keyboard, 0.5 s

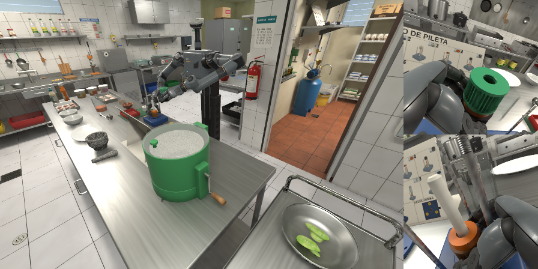R -427 572 1343, 45 57 -69, -84 0 -55, 59, tips 17 6 124, 27 81 125, 6 82 125, -13 40 67. L -270 382 1181, -67 58 46, 56 0 83, 49, tips 17 -13 123, 26 -79 125, 6 -77 125, -14 -43 56. Base. Camera 656, -2 51 86, 100 3 0

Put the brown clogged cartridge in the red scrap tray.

R> r6 x24 thumb 1 18 -2 index -1 -15 -2 middle 0 -14 -2 ring 0 0 -5 L> x15
